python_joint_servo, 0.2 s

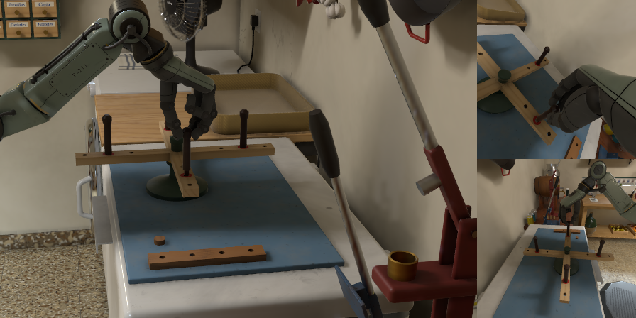R joints -2 20 111 17 -98 -21, 632 98 202, 0 0 -100, 86 51 0, 12, tips 20 40 149, 31 72 149, 8 71 150, -14 52 68. Torso joints 739. Base. Camera 758 -1337 681, -1 94 -35, 100 2 3
arm.servo_j([-0.040, 0.352, 1.940, 0.295, -1.704, -0.372])
arm.gripper.move(0.012)
arm.move_thumb(0.020, 0.040, 0.149)
arm.move_index(0.031, 0.072, 0.149)
arm.move_middle(0.008, 0.071, 0.150)
arm.move_ring(-0.014, 0.052, 0.068)
torso.move(0.739)
base.move(0.000, 0.000, 0.000)

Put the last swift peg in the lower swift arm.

arm.servo_j([-0.041, 0.348, 1.937, 0.294, -1.696, -0.374])
arm.gripper.move(0.000)
arm.move_thumb(0.020, 0.048, 0.146)
arm.move_index(0.030, 0.068, 0.148)
arm.move_middle(0.008, 0.066, 0.148)
arm.move_ring(-0.014, 0.051, 0.068)
